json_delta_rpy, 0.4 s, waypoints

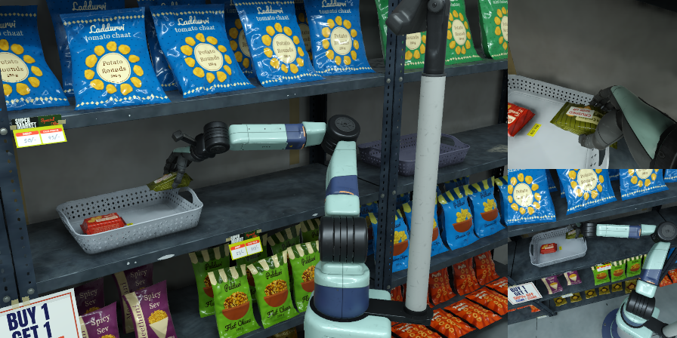R 570 -209 131, 46 10 -88, 61 -76 23, 60, tips 15 8 124, 21 84 126, 4 82 125, -13 81 122, -27 94 107. Camera -73 1259 658, 24 -92 -30, -97 -24 -2

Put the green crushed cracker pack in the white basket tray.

{"arm": {"position": {"x": 53.7, "y": 38.2, "z": -49.1}, "rotation": {"roll": 0.0, "pitch": -0.4, "yaw": -1.5}, "grip": 0.48, "thumb": {"thumb_x": -1.0, "thumb_y": 14.0, "thumb_z": -1.0}, "index": {"index_x": 0.2, "index_y": -6.7, "index_z": -1.1}, "middle": {"middle_x": 0.1, "middle_y": -3.6, "middle_z": -0.6}, "ring": {"ring_x": 0.1, "ring_y": -2.7, "ring_z": -0.6}, "little": {"little_x": 0.0, "little_y": -0.1, "little_z": 0.1}}}
